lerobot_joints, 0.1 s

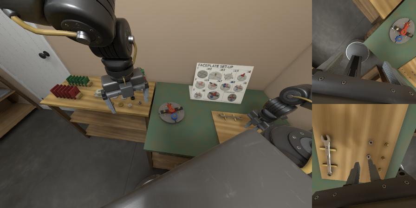R joints 86 112 -106 106 -70 -4 4, 170 -668 99, 0 0 -100, -98 19 0, 24. L joints 138 -5 -106 106 -55 40 -153, 384 -45 389, 0 0 -100, 0 -100 0, 110. Torso joints 781. Base. Camera 121 -32 674, 60 -26 -76, -40 -92 0
{"right_j1.pos": 85.6, "right_j2.pos": 111.9, "right_j3.pos": -106.2, "right_j4.pos": 106.1, "right_j5.pos": -70.0, "right_j6.pos": -3.9, "right_j7.pos": 4.0, "right_grip.pos": 22, "left_j1.pos": 138.0, "left_j2.pos": -5.0, "left_j3.pos": -106.0, "left_j4.pos": 105.7, "left_j5.pos": -54.8, "left_j6.pos": 40.2, "left_j7.pos": -153.2, "left_grip.pos": 100, "t1.pos": 780.9, "forward.pos": 0.0, "left.pos": 0.0, "turn_left.pos": 0.0}

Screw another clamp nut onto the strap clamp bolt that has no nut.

{"right_j1.pos": 84.0, "right_j2.pos": 113.6, "right_j3.pos": -111.2, "right_j4.pos": 99.7, "right_j5.pos": -63.4, "right_j6.pos": -1.9, "right_j7.pos": -10.9, "right_grip.pos": 22, "left_j1.pos": 137.9, "left_j2.pos": -5.1, "left_j3.pos": -106.2, "left_j4.pos": 105.5, "left_j5.pos": -54.9, "left_j6.pos": 40.3, "left_j7.pos": -153.3, "left_grip.pos": 100, "t1.pos": 780.9, "forward.pos": -0.1, "left.pos": 0.0, "turn_left.pos": 0.0}
